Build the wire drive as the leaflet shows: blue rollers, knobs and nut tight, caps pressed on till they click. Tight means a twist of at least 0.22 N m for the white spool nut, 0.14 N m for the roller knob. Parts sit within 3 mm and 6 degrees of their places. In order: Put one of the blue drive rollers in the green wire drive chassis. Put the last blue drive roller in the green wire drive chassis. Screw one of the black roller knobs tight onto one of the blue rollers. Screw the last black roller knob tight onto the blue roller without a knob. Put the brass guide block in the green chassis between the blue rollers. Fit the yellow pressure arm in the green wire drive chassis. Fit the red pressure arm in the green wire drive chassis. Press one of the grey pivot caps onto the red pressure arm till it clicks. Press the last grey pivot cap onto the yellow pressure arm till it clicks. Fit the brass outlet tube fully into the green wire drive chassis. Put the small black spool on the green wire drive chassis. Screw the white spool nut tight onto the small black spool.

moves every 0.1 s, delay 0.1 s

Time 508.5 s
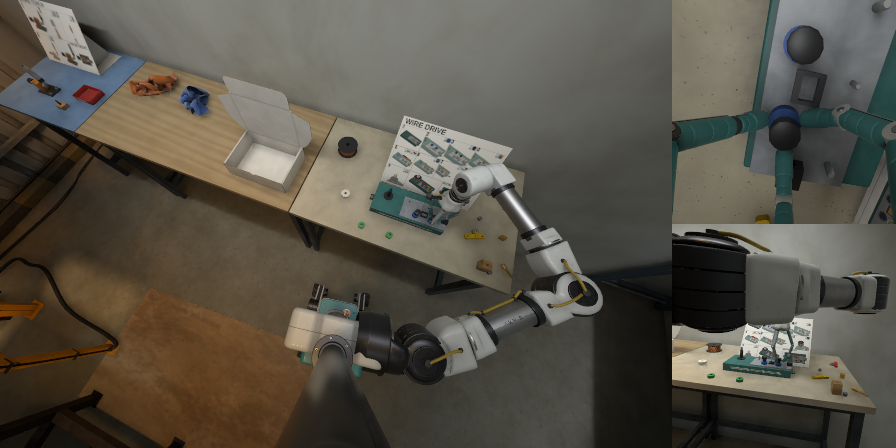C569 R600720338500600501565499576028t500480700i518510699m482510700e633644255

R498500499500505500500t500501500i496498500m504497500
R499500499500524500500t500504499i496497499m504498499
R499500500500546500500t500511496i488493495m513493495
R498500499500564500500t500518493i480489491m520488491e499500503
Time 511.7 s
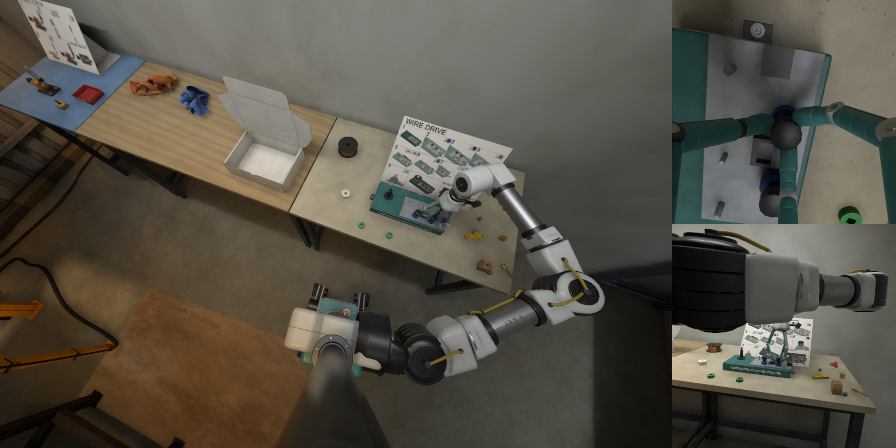C569 R600720338500600500430500429019t500485698i517505699m489511698e633643255

R499499497499510500500i458489481m528470482
R499499497500510500500
R499498497500509500500i457490481m528469482
R499498497500509500500
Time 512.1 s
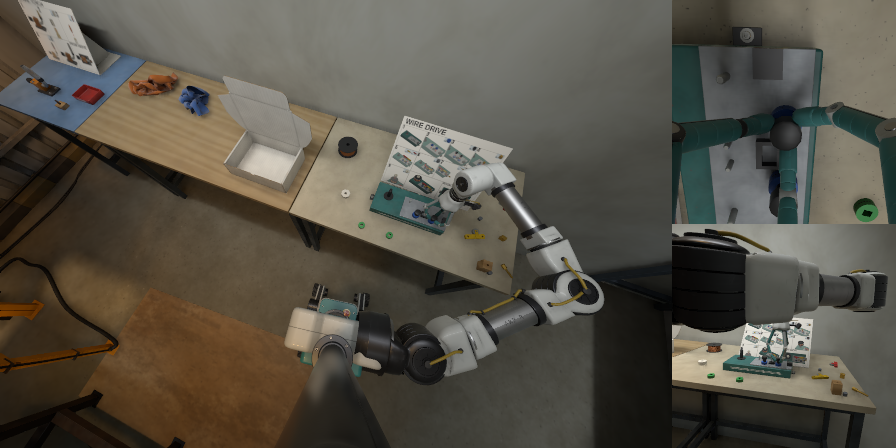C569 R600720338500600500422499438019t500485698i517505699m489511698e633643255

R499498497500509499500t501529489i457492481m527468482
R499500498500499500500
Rt501528489i456493481m526466482
hold
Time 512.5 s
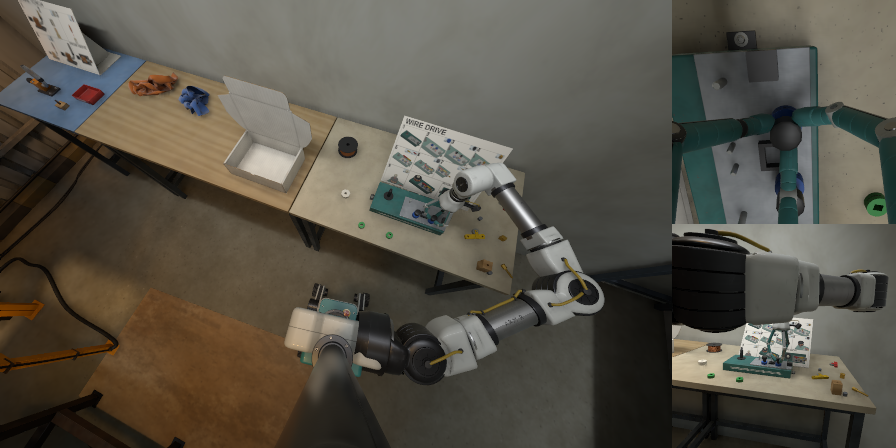C569 R600720338500600500417500444019t500485698i517505699m489511698e633643255

Rt501528488i455494480m526465481
hold
Rt501520493i467493488m521475488
Rt500506499i490498498m506492498
Rt500499500i501500500m499500500
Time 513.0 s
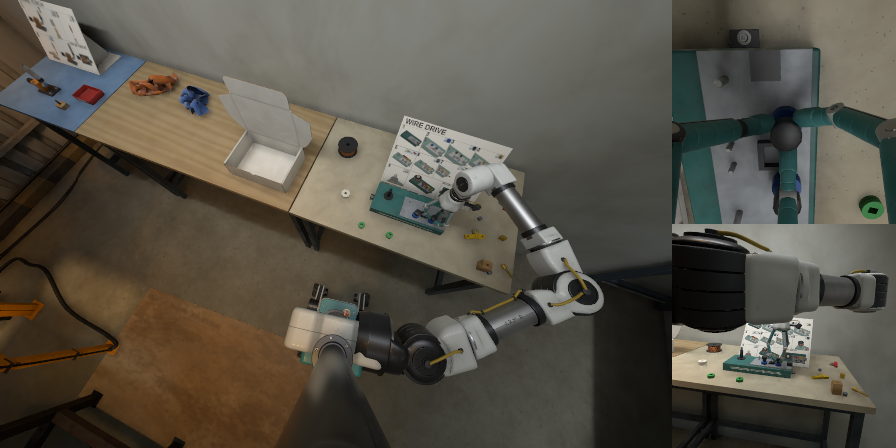C569 R600720339499600500420499440020t500485699i517505699m488511699e633643255

Rt500499500i501501500m499500500
Rt500499500i501501500m499500500
Rt500498500i502502500m499500500
Rt500494500i504504500m494502500
Rt500493500i503504500m492501500
Ri502504500m494500500
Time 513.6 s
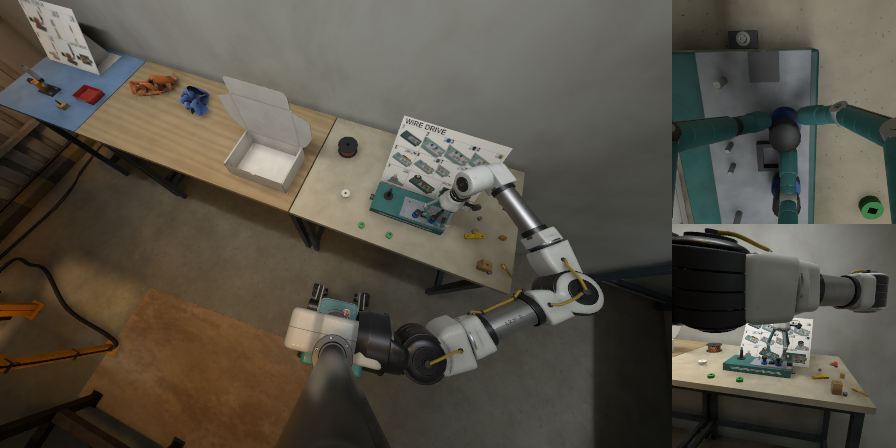C569 R600720339499600500420499441029t500480699i520508699m484513699e633643255

hold
Ri500502500m500499500
Rm500499500
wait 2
R498492499
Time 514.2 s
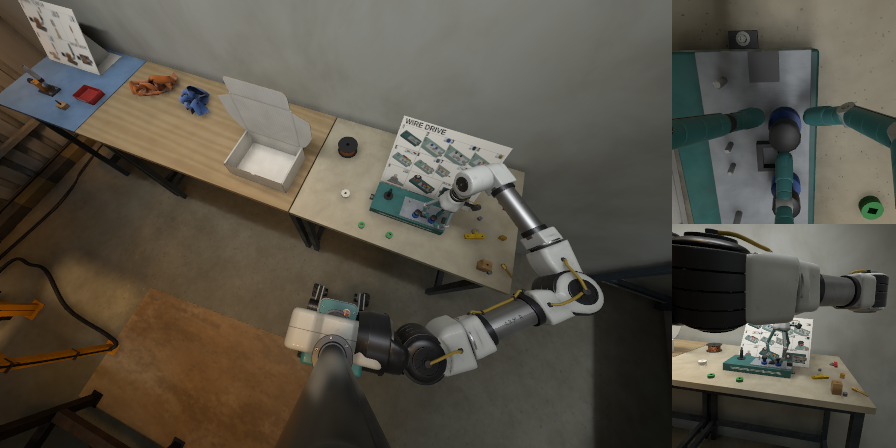C569 R600720339499600500420499441037t500475699i522512699m478513699e633643256

R500485499m499500500
R507476497501500501500
R517474494502500502500t500498500i502501500m498501500
R533479490504499503500m499501500
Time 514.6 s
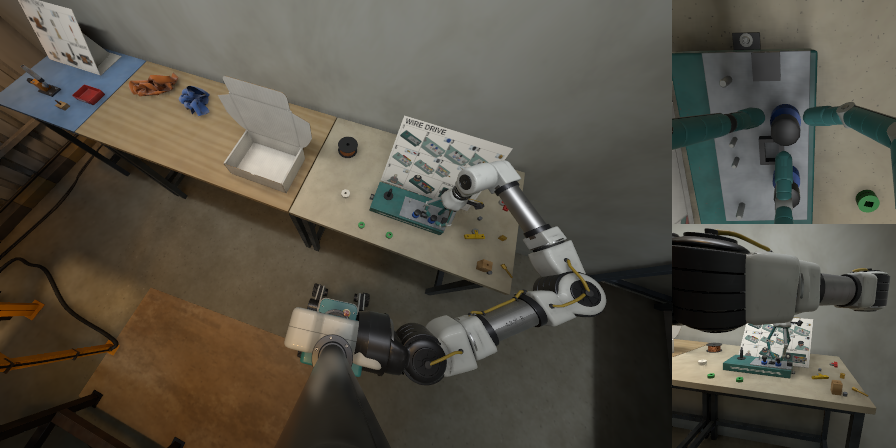C569 R601716338499600500420499440038t500475699i522512699m478513699e633642255

R548486486505499504500t500497500i502502500m498501500
R560493483506499505500i501501500
R566497481506499506500t500498500i502501500m498501500
R568499481507498507500
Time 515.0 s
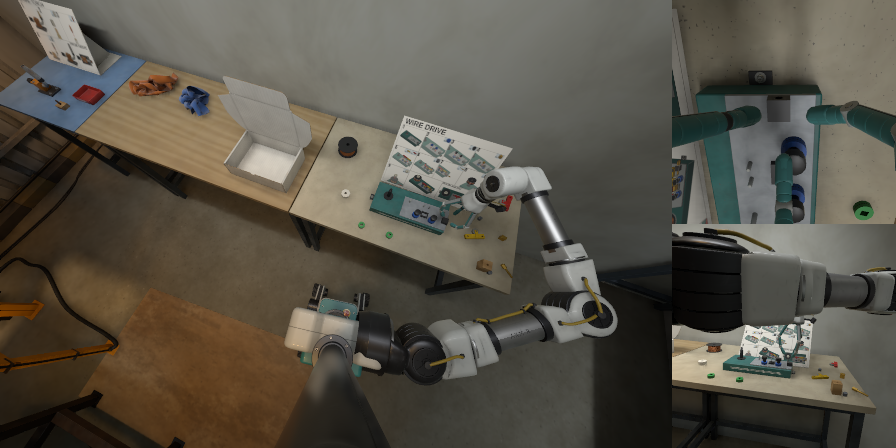C569 R615711335494600505420499440044t500471699i524514699m475514699e636644245

R569499481507498507500t500498500i502501500m498501500
R570500480507498506500
R570500480507499506500t500497500i502501500m498501500e503508478
R570500480507499506500i502501500m498501500e502505485
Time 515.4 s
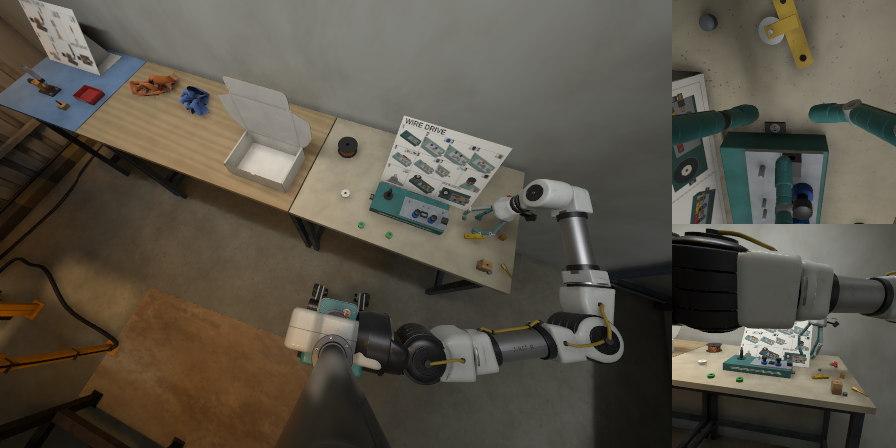C569 R636711330486598512422497438048t500469699i526515699m473515700e638648232

R570500480507499506500t500498500i503502500m498502500
R570500480507499506500i502501500
R569501480507499506500t500498500i502501500m498501500
R563505482507499505500
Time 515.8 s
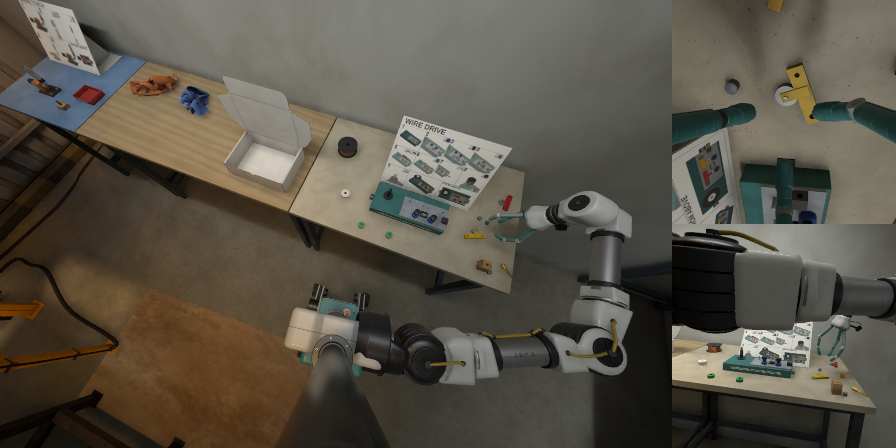C569 R658711325479596519423496437054t500467699i529517699m471517700e638649226

R554510484506499504500
R539519488505499503500
R524525491
R511525494
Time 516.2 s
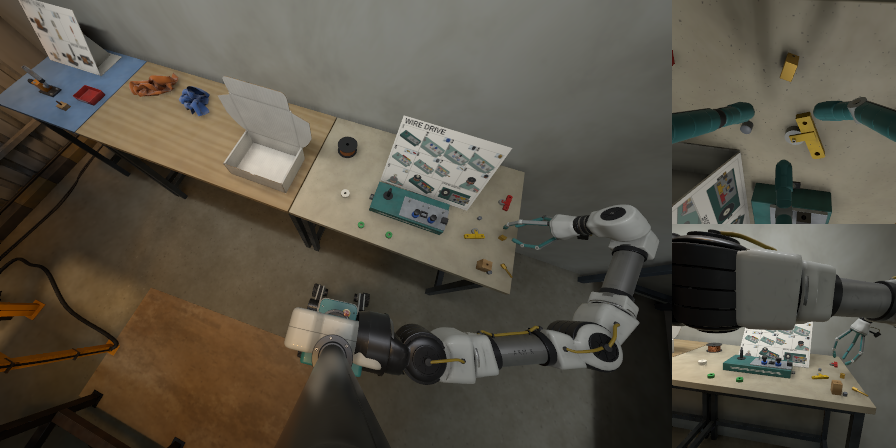C569 R674715321474593524424495435056t500465699i530517699m470517700e638650228

R503521496
R499513498
hold
hold
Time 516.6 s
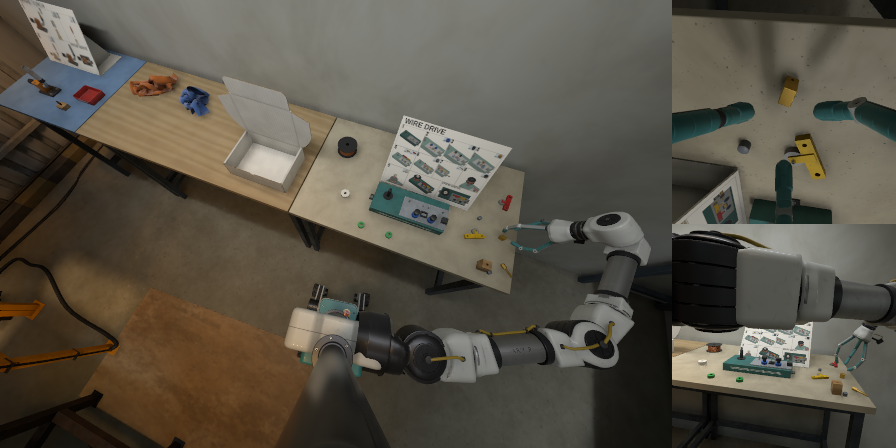C569 R676721320474593525424496435056t500465699i530517699m470517700e638652228

hold
hold
R497500499500494498500
R496500499501486495500m501500500
R496500500501476490500t500504500i494497499m506497499
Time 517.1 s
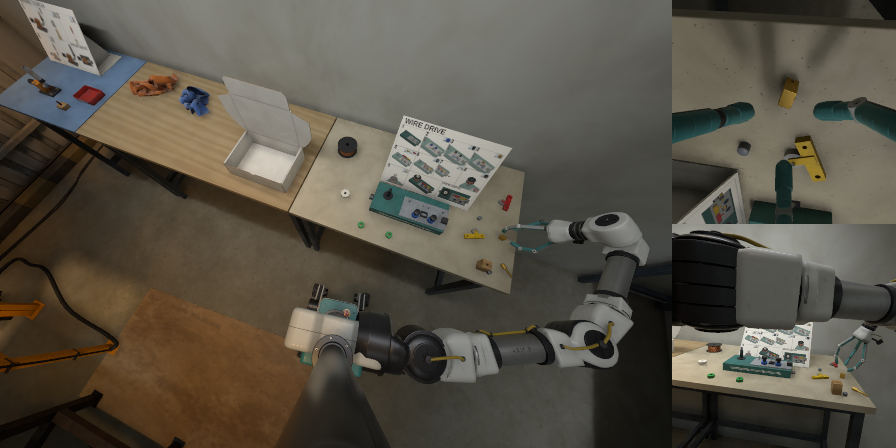C569 R676721320474593525424497435056t500465699i530517699m470517700e638652228

R496500501501468487500t500501500i498499500m501499500
R496500501500462486500t500503500i496498500m504498500
R495500502500459486500t500500501i500500501m500500501e497496530
R496500502499458487500i501501500m499501500e495495529
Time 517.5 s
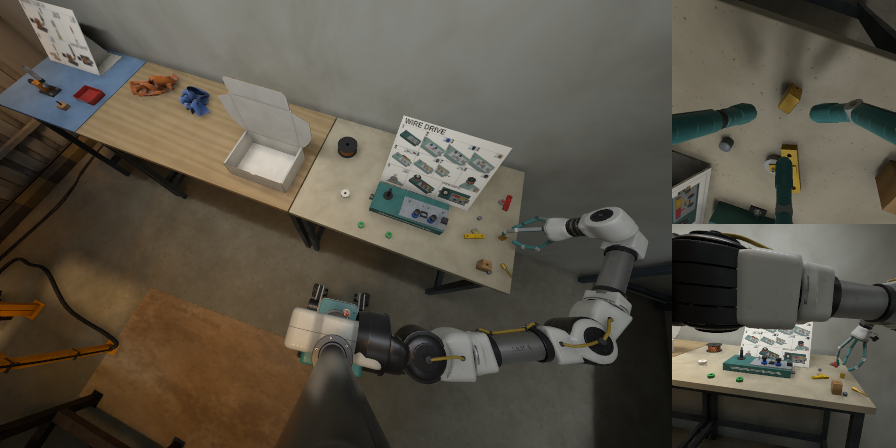C569 R676722320478596519446505416050t500468699i527516699m473515699e638652230

R496500501499458488500t500501500i501501500m499501500
R496500501498457489500t500501500
R496500501497457489500m500499500
R496501501496457490500t500501500i499499500
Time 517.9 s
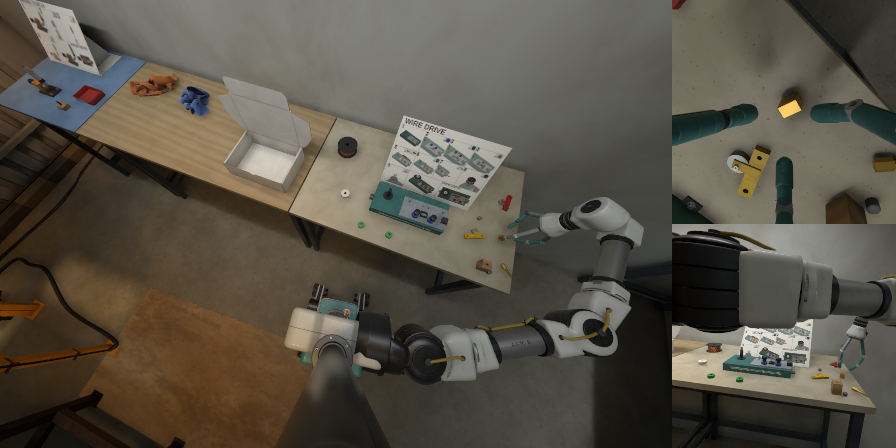C569 R677722320485598510489508401050t500469700i527516699m473516700e638650235

R495501501495457491500t500502500m501499500
R496501501494457493500t500505499i495497499m506497499
R496501501494457494500t500501500i499499500m502499500
R496501501493457495500
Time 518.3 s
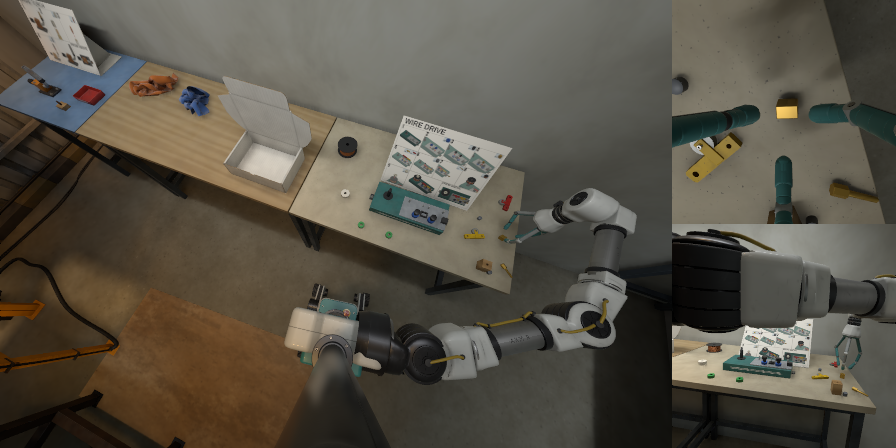C569 R677723321493600500535503406045t500471700i525515699m475514699e637648239

R496502501493457495500t500499500i500500501
R496502501492457496500t500501500
R496502501491457498500t500502500m501500500
R496501501490457499500t500505499i495497499m506497499
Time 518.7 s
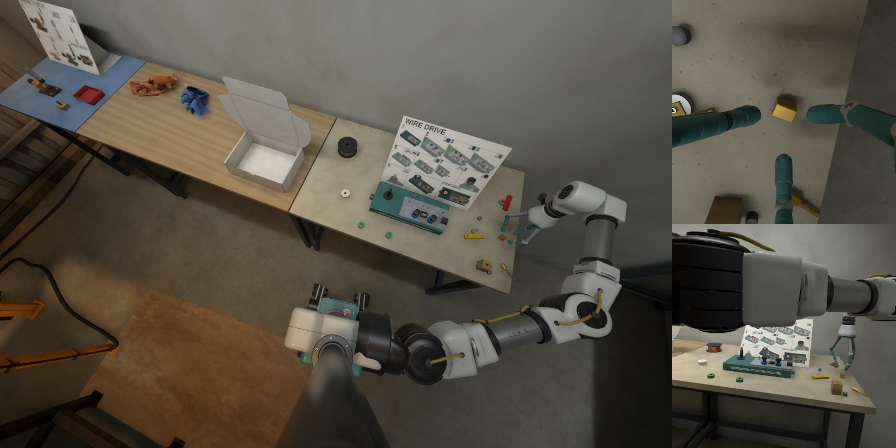C569 R677724321500600491573494432044t500472699i524514700m476514699e636647244

R496502501489457500500t500501500i499499500m502499500e490497533
R496502501488457501500e489498533
R497502501487457501500t500500501i501500500
R496502501487458502500
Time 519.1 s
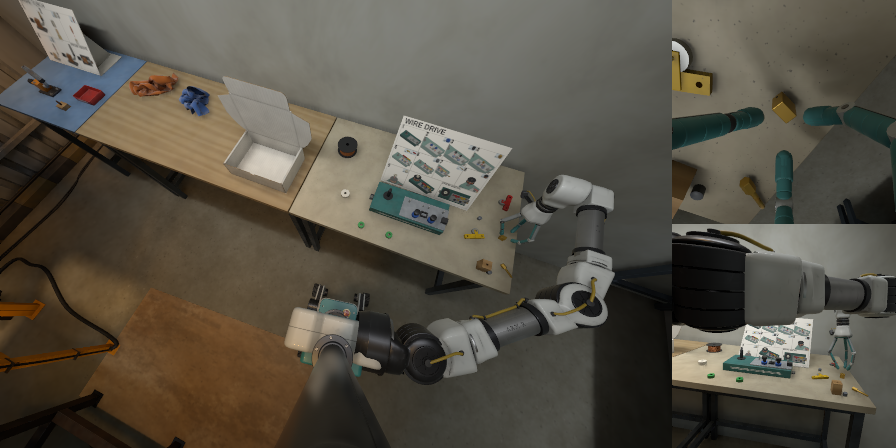C569 R677725321507598482595488472039t500474699i522513700m478513699e635646249

R496504501486458503500t500501500i499500500m501499500
R496507501486460504500
R496510500486464505500
R497517500490474504500
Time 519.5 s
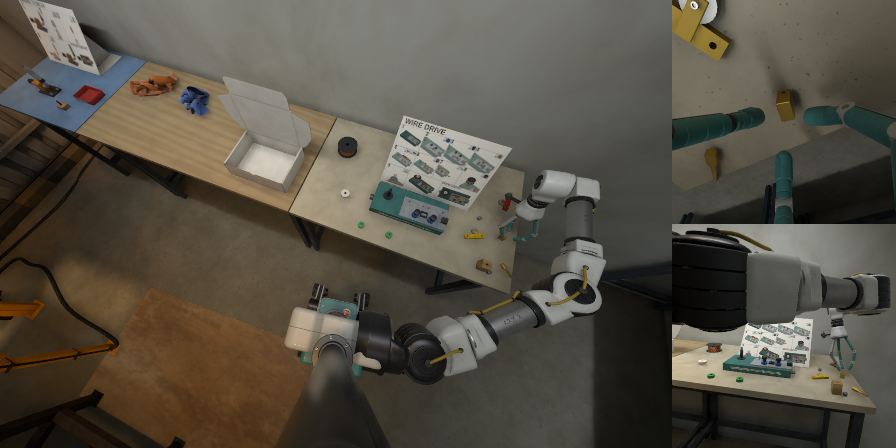C569 R677726321514595473598490518037t500475700i522513699m479512699e633645255

R497522499m499500500
R498521498
R498516498t500503500i498499500m502499500
R498509498t500506500i496497500m504498500
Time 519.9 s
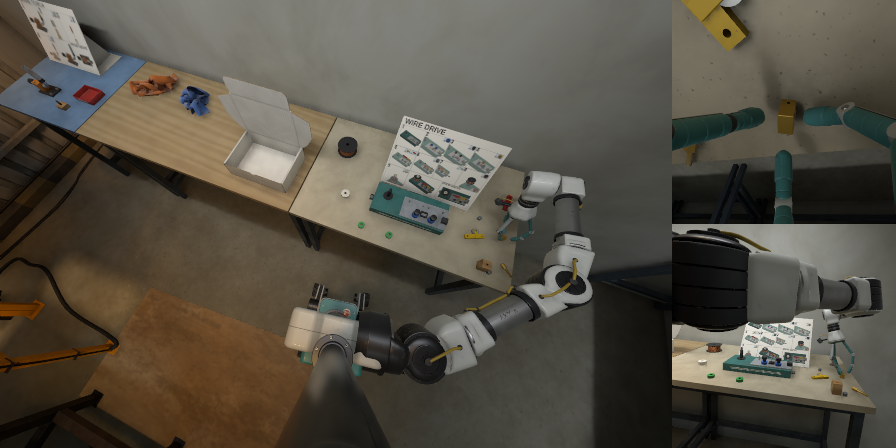C569 R677731321518593468592496540037t500475700i522513699m478512699e632647259

Ri496497500m504498500
Rt500506500i496498500m504498500
Rt500506500i496498500m504498500
Rt500506500i496498500m504498500
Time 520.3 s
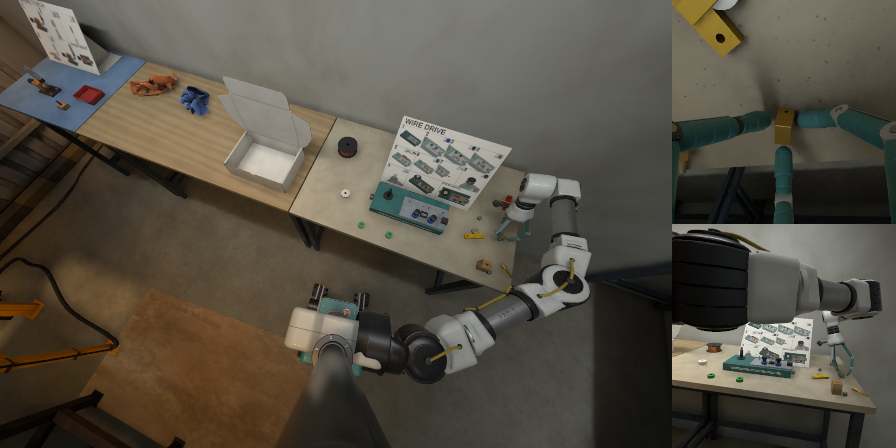C569 R677734321518593468592496540026t500482700i517510699m483510699e632648259

Rt500506500i496498500m504498500
Rt500506500i496498500m504498500
Rt500502499i498498499m502499499
Rt500506497i493495497m507495497
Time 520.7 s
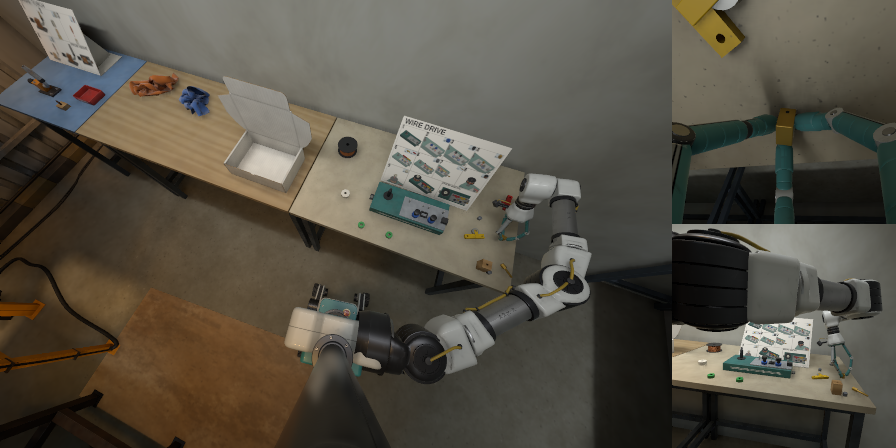C569 R677734321518593468592496540016t500488700i513508700m486508700e632648259

Rt500510496i487492495m512492495
Rt500511496i486491494m513492495
Rt500511496m513492495
hold
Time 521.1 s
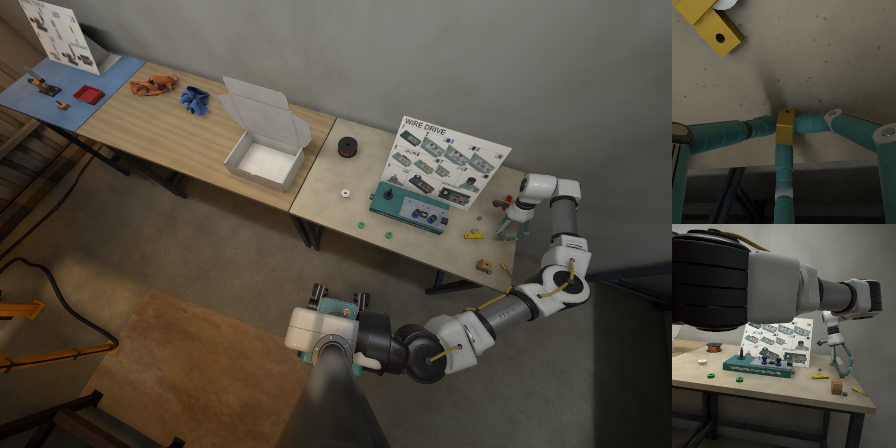C569 R677734321518593468592496540013t500489699i512508699m488507699e632648259

Rt500511496i487490495
Rm513492495
Rt500512496i487490494
R497495499
R497489499i487489494
R497478499
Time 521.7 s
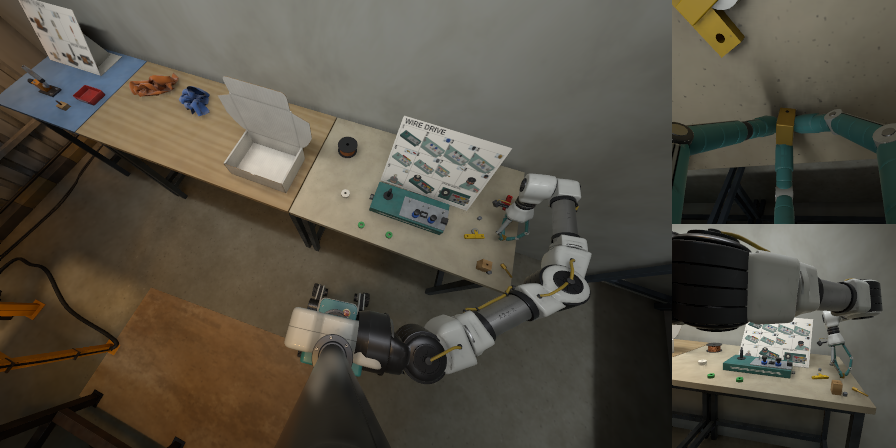C569 R677734321518593468592496540013t500489699i512508699m489507699e632648259

R497468498
R496457498
R492448499
R481447503500499500500
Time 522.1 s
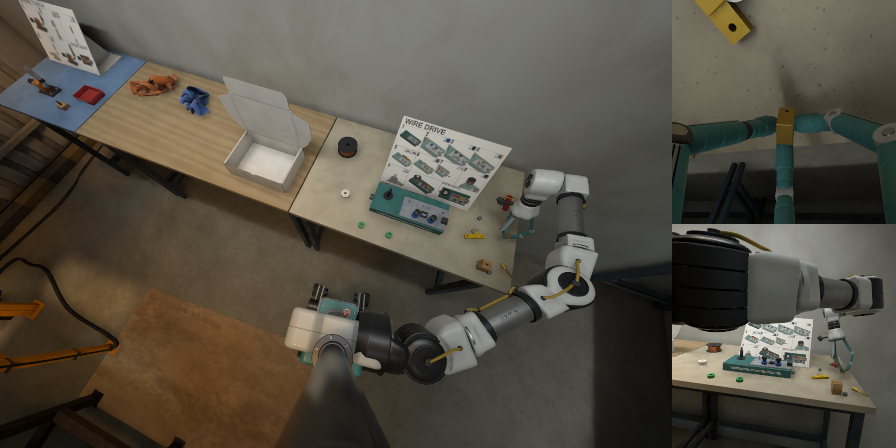C569 R677726321518593468592496540013t500489699i512507699m489507699e632645258

R465454508501497501500
R449467512501495501500
R438481515502495502500
R432491516502494502500
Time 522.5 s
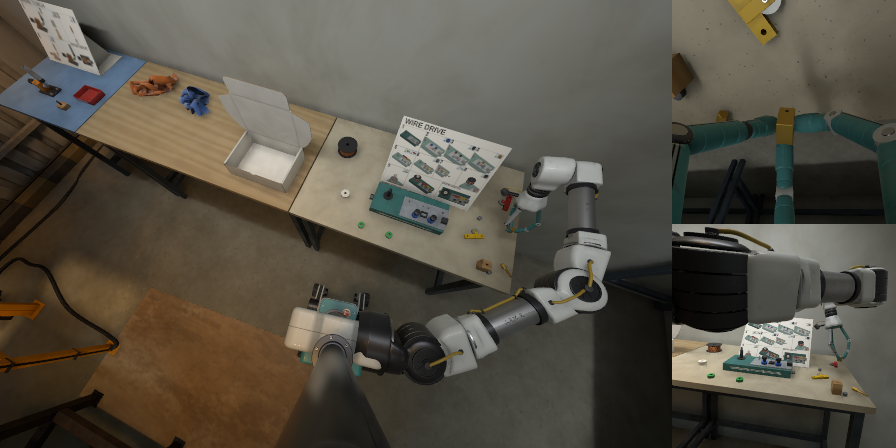C569 R670712323518594470591496542013t500489699i512507699m489507699e632640256

R430496517502494502500
R428498517502494502500
R428499517502494502500
R428500517502494502500
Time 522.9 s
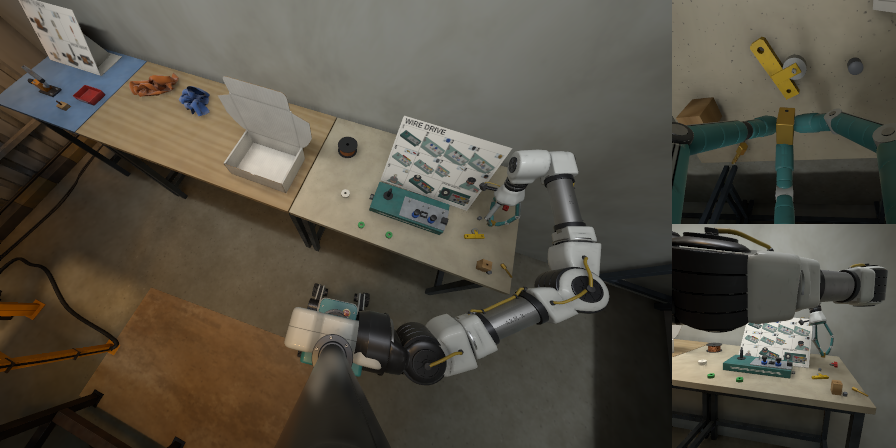C569 R649709329519594473588496548013t500489699i512507699m489507699e631639258

R428500517502494503500i487488494
R428499517502494503500
R428499517502495502500e487494527
R429500517502494502500e486493527
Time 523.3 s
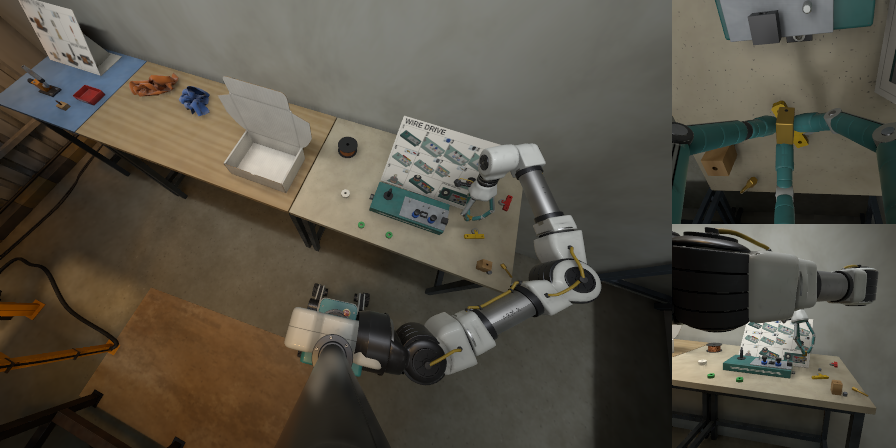C569 R628709335519595476584497553012t500489699i512507699m489507699e629639263

R431500516502494502500e484493528
R435501515502495502500m511491495e484497527
R442502513502495502500
R453506510
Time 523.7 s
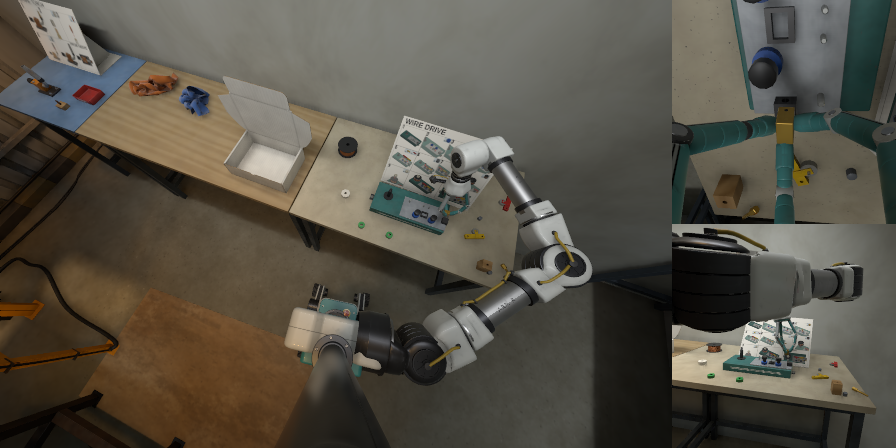C569 R608709341519596480581497559012t500489699i512507699m490507698e624636271

R465511507501497501500
R478513504
R488511502501499501500
R494508500
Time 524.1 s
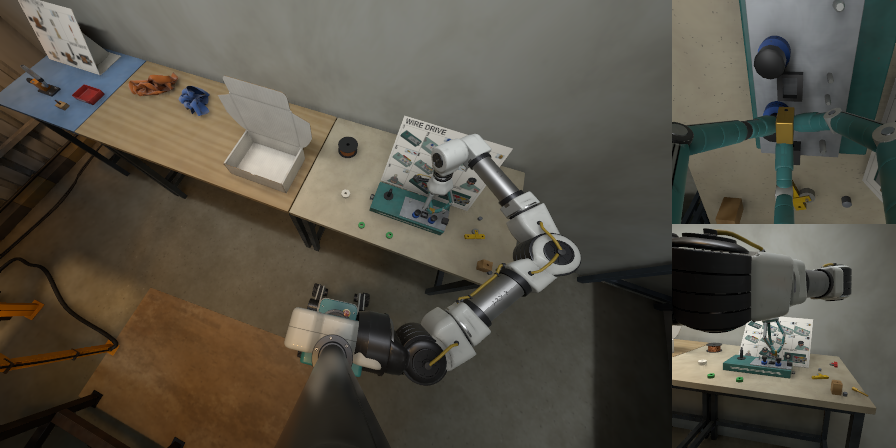C569 R596712344519596481579497561012t500489699i512507699m489506698e621636277

hold
hold
Ri487488494m510492496
hold
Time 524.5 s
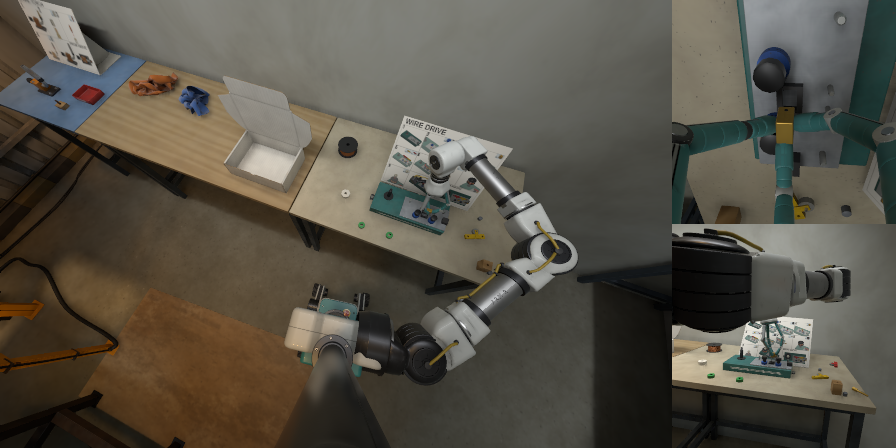C569 R595714344518597482579497562012t500489699i512507699m489506698e621637277

hold
R498501499500500499500
R497503500500500497500
R495505500500500496500
R494506501499499495500
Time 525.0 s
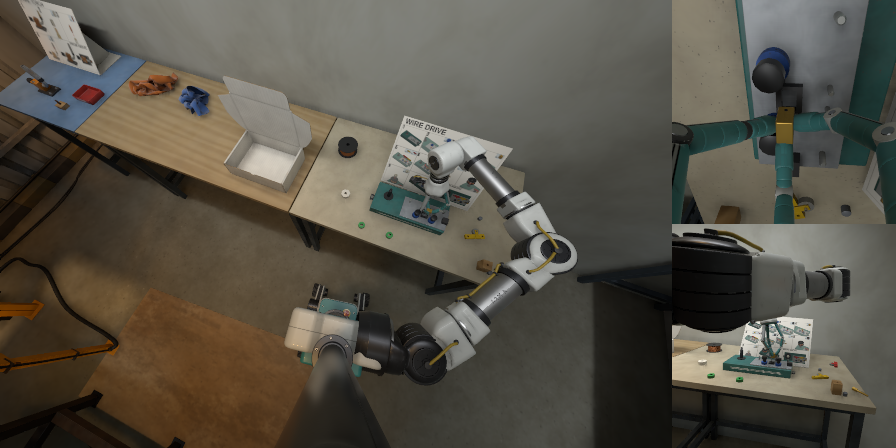C569 R595714344519596482579496562012t500489699i512507699m489506698e621637277

R493506500499499495500
R494507500499499494500
R494507500499499494500
R494507501499499494500
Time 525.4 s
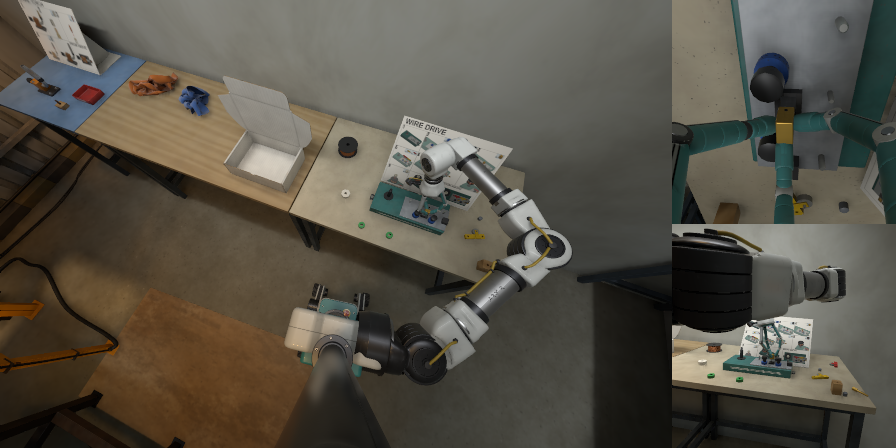C569 R594716345525595481578492562012t500489699i512507699m489506698e619637280

R495507500
R497506500500500497500t501512496m509492496
R499505499
R500505498
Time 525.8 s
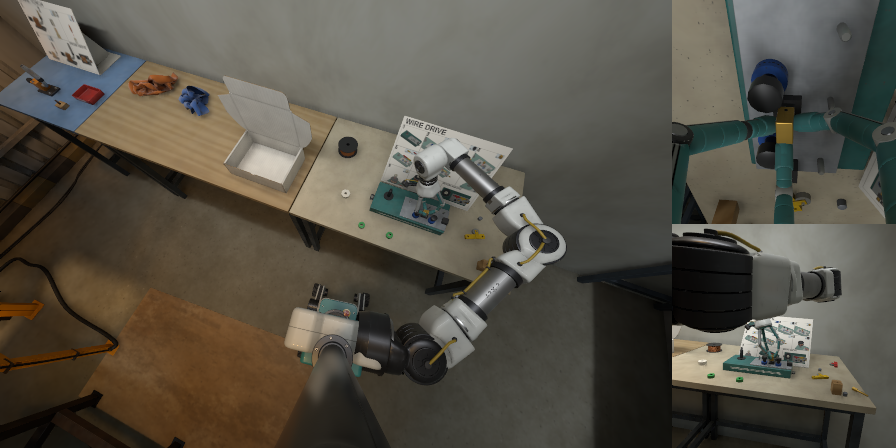C569 R593718345529594481577489563012t500489699i512507699m489506698e617637283

R500504498
R500503498
hold
R499501499
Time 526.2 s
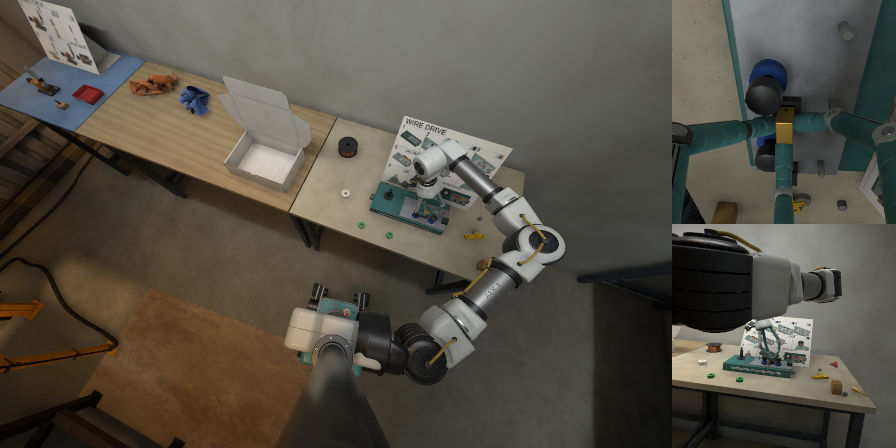C569 R594720345530594481577489563012t500489699i512507699m489506698e617637283

R498501499
R497501499i486488493m508492496
R497501500
R497501500
R498501499501500502500
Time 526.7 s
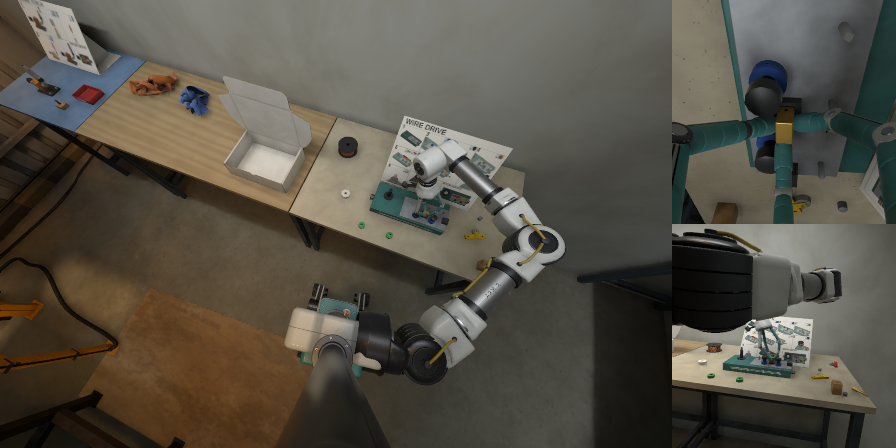C569 R594720345529594481577489563012t500489699i512507699m489506698e617638283

R500501498502500504500
R501501498503500506500
R502501498503500507500t501512496m508494497
R502502498503500507500
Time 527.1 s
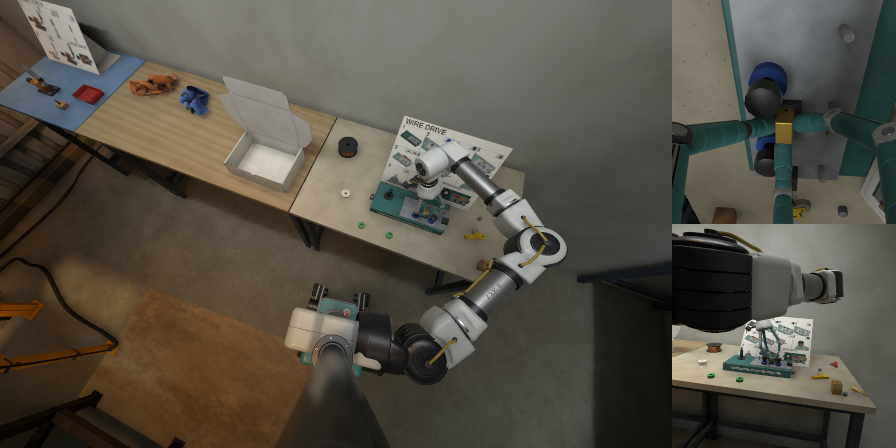C569 R594721345527595482577490563012t500488699i512507699m489506698e618638281

R501502498502500505500
R500503498501500504500
R499504499t501511496i489489495m505495498
R499505499t501509497i491491496m502496499
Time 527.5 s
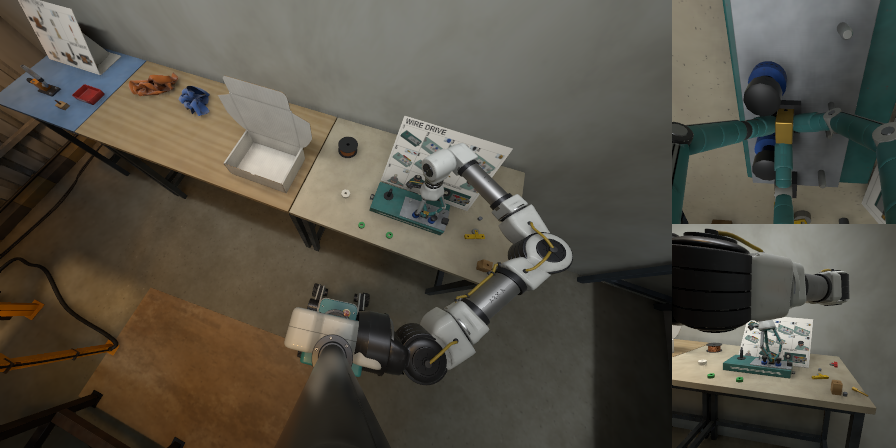C569 R594721345521597485578493563012t500488699i512507699m489506698e621639278

Rt501509497i490490496m503495499
Rt501512496i489489495m505494498
Rt501514495i488488494m507493497
Rt501513495i487488494m507492497
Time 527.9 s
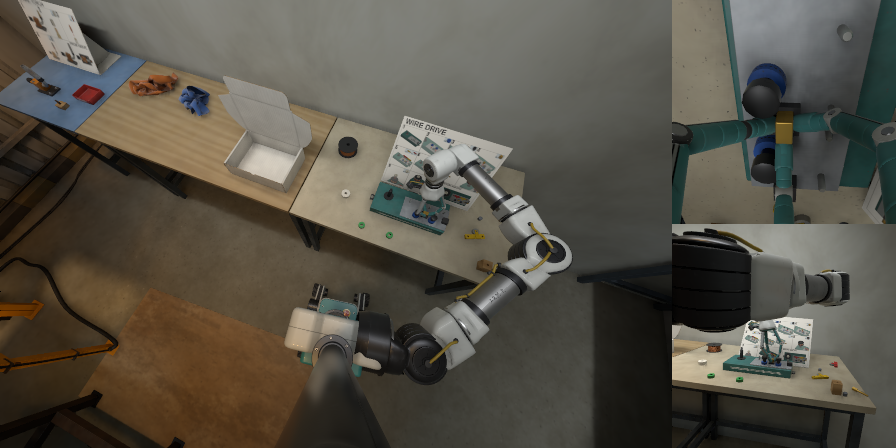C569 R594722345520597485578494563013t500488699i512507699m489506698e622640278

Rt501513495
Rt501512496
Rt500507498i493493497m504496499
R499502498t500501500i499499500m501500500
R499501498t500499500i501500500m499500500
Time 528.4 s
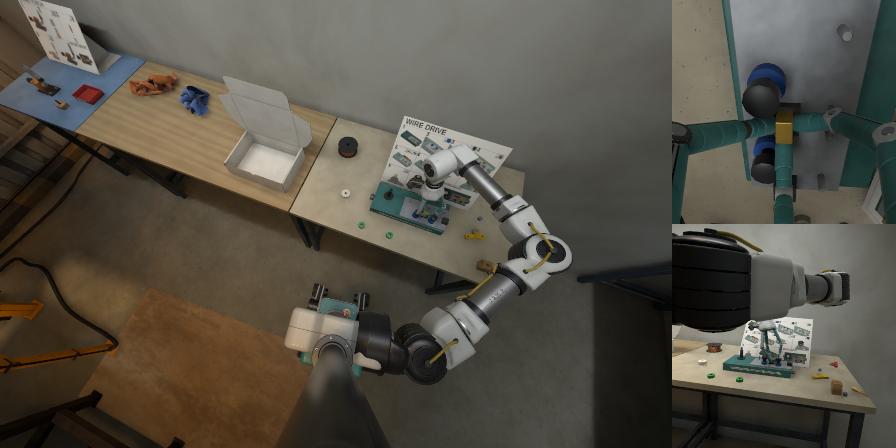C569 R594722345520597485578494563013t500488699i512507699m489506699e622640278

Rt500499500i502501500m498501500
R499497498t500499499i502501500m497501500
R499492498t500499499i503501500
R501483497501504499500t500498499i504502500m495501500
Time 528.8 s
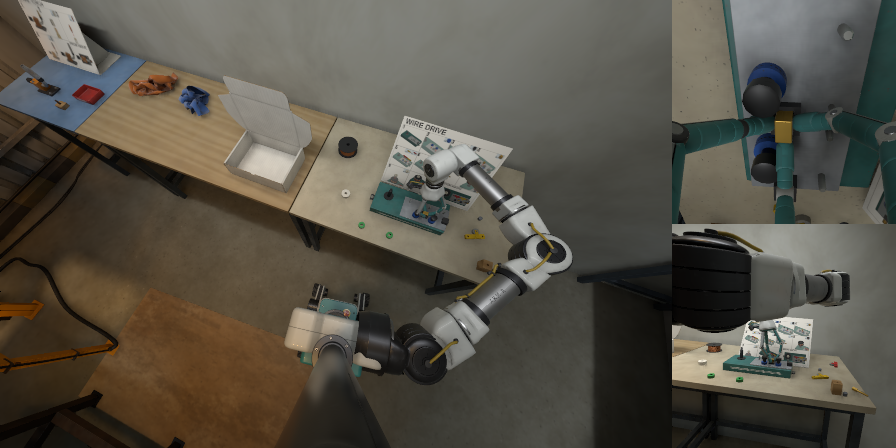C569 R594722345520597485578494563016t500485699i514508698m489508698e622640277

R505474496503512499500t500498500i502501500m495501500
R511471494506523498500t500495501i502502501m493502501
R519474490509537497500m492502502
R526482488511548496500t500495500i503502500m495503501e515498475
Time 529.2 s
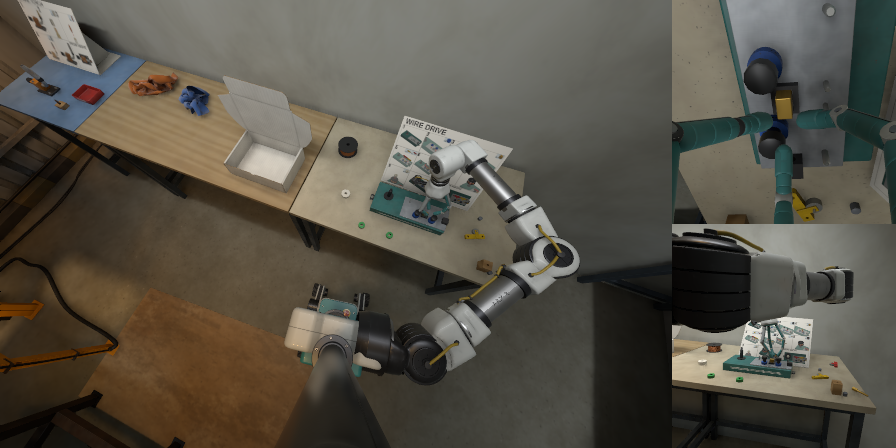C569 R596715344519597485586491551026t500481699i517510699m482510699e623638275

R531489487512556495500i503502500m499501500e517501472
R533494486512560495500t500496500i504502500m498502500e516503470
R533498485512562496500
R534499485512563496500t500496500i504502500m497502500
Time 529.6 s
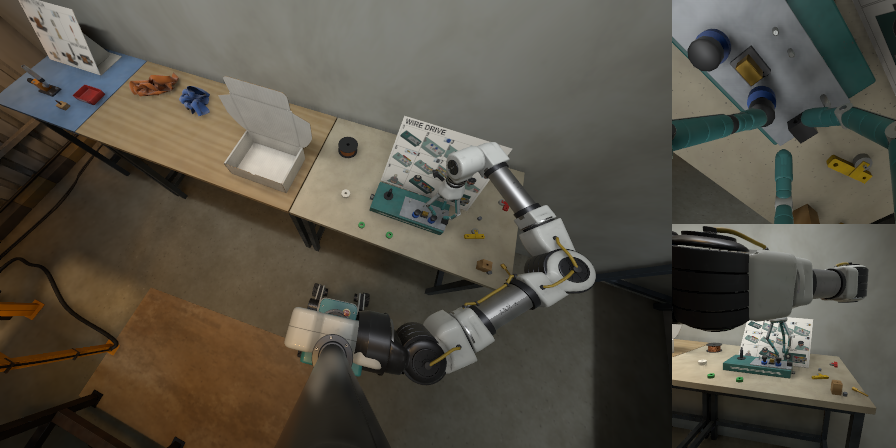C569 R606712340515598488599484495035t500476699i521512699m479512699e627637267

R534499485512563497500t500497500
R534499485511563497500t500496500i503502500m497502500
R534499485510563497500
R534500485509563498500t500496500i503502500m496502500
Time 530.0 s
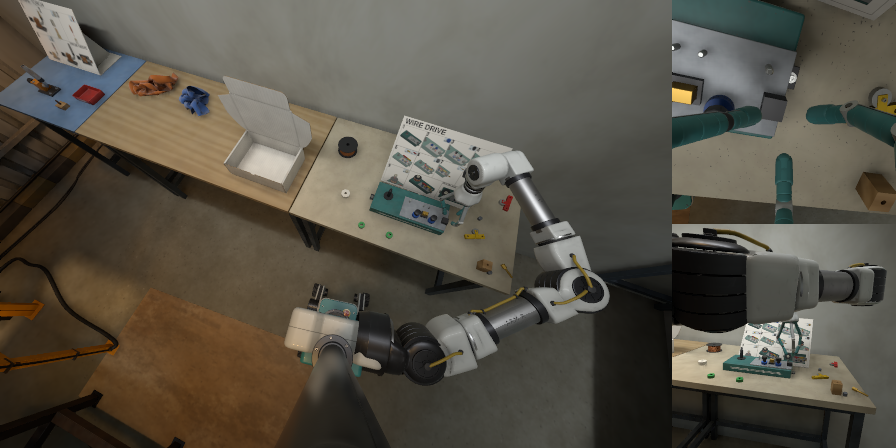C569 R616711336511599491573486433044t500471699i525514699m475514699e632639257

R533500485509564498500
R533500485508564499500t500496500i504502500m496502500
R534499485508564499500
R534499485507564500500t500496500i504502500m497502500
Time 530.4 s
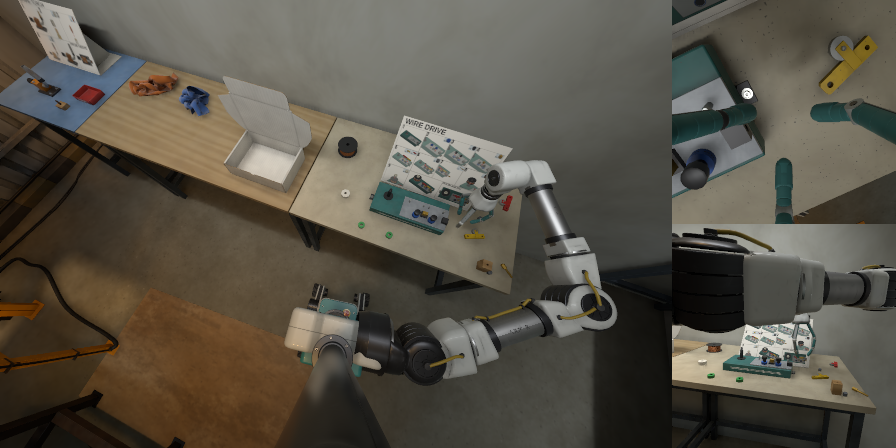C569 R627711332508600494514493401053t500467699i528516699m471517699e635641248

R534499485506564500500
R534500485506564501500t500496500i503502500m497502500
R534502485505564501500
R533507485505562502500t500497500i503502500m497502500
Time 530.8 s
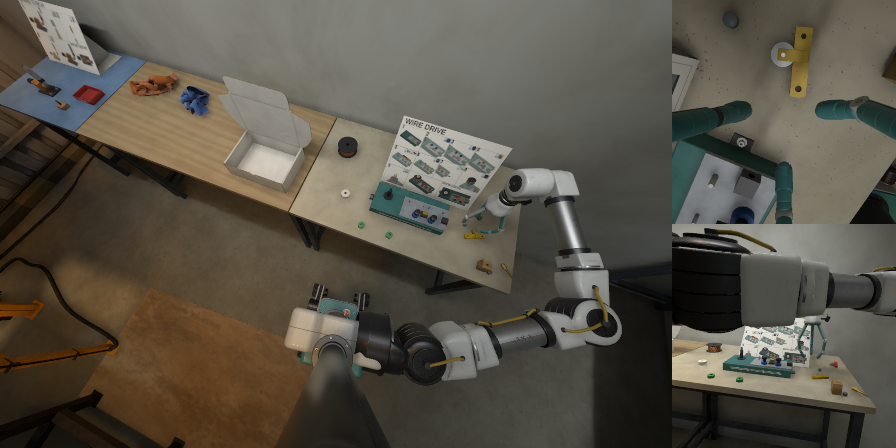C569 R637711328504600497449499414062t500462699i532518699m468519699e637644241

R530514486504558502500
R525522488503548502500
R517528492502534501500
R509530495501521501500
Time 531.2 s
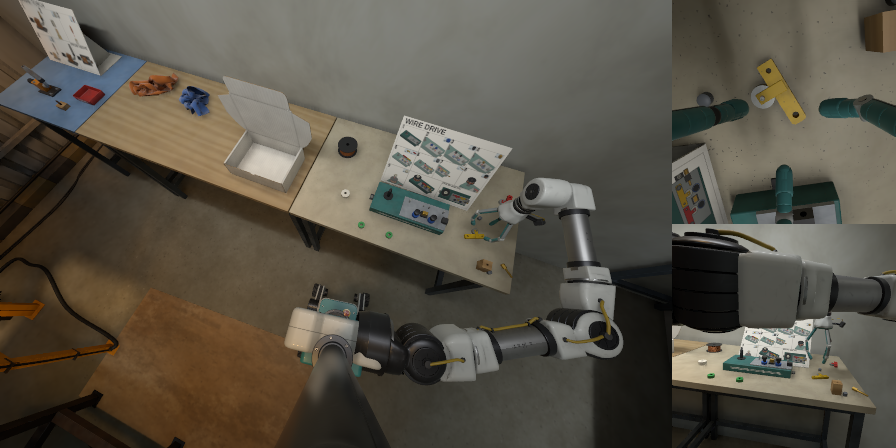C569 R646716324501600500410500457066t500460699i534520699m466520699e638647234

R503525497
R500519498e500498506
hold
hold
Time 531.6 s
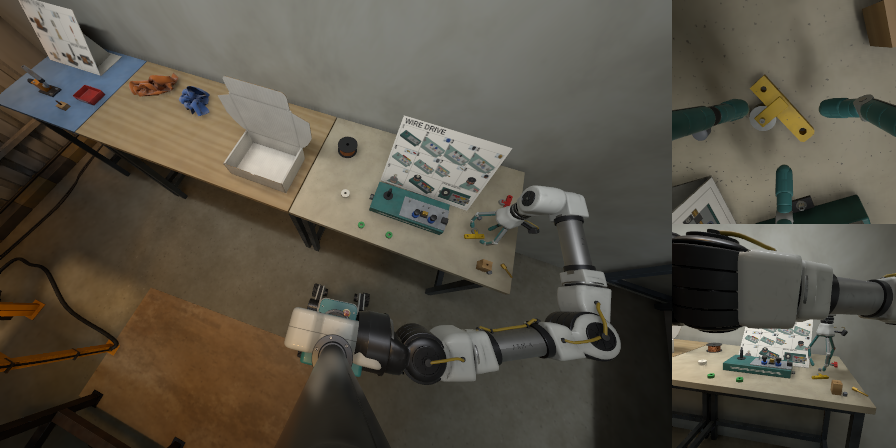C569 R648724324500600500405500470066t500460699i534520699m466520699e638649233

R498501499
hold
hold
hold
R500504500500495500500
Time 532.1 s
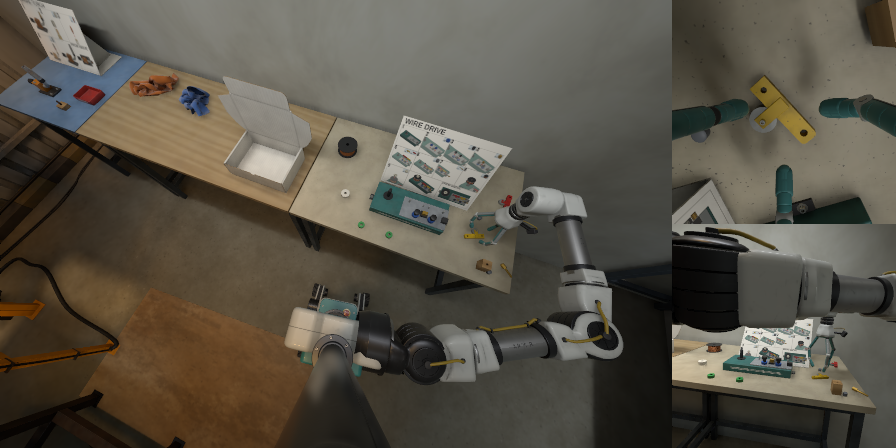C569 R648724324500600500405500470066t500460699i534520699m466520699e638648233

R502510500500491500500t500505499i494497499m506496499
R504518501499486500500t500502500i498499500m502499500
R505524502499483499500t500504500i496498500m504498500
R504526501500486499500t500504501i497498501m503498501
